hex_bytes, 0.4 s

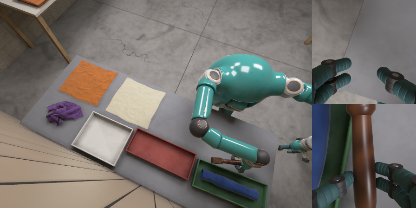R 490 992 84, 0 100 -1, 8 1 100, 24, tips 0 -20 145, 12 20 146, -12 21 146. L 790 977 156, -1 100 1, -100 -1 9, 34, tips 0 26 145, 12 -25 146, -12 -25 146. Base. Camera 1116, 2 91 42, 100 -2 0

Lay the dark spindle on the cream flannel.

800800800800800800EDA800800800800800800800800800800800800800800800BB38008008008008008008008008007526887CB
